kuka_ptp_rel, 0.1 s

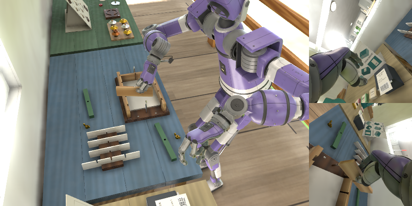R joints 78 38 -62 132 34 -79 3, 467 -41 134, 50 -22 -83, 41 91 0, 7, tips 15 33 124, 24 55 126, 6 56 125, -10 39 61. L joints 101 103 -80 129 33 -47 43, 461 458 223, 39 40 -83, -92 9 -39, 40, tips 15 -19 124, 23 -74 125, 6 -74 125, -10 -40 66. Torso joints 456. Base. Camera 750 873 946, -26 -68 -69, -93 37 0

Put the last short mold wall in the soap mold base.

R: PTP_REL {A1 -0.69, A2 1.10, A3 -0.52, A4 1.48, A5 1.07, A6 2.06, A7 -2.30}
R: GRIP(0.0)
L: GRIP(40.8)
